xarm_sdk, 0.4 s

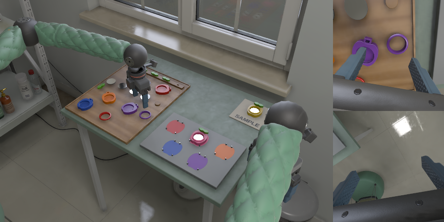R 774 -525 270, 0 0 -100, 0 -100 0, 110. L 783 133 88, 1 0 -100, -6 -100 0, 76. Camera 274 -821 995, 41 62 -67, 82 -57 -2
right.set_servo_cartesian([774.4, -524.6, 269.8, -179.9, 0.1, 0.0])
right.set_gripper_position(850)
left.set_servo_cartesian([783.0, 132.6, 87.8, 180.0, -0.5, -3.4])
left.set_gripper_position(585)

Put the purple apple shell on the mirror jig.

right.set_servo_cartesian([773.9, -525.5, 268.8, -180.0, 0.2, -0.1])
left.set_servo_cartesian([756.5, 182.2, 65.3, 180.0, 0.2, -6.4])
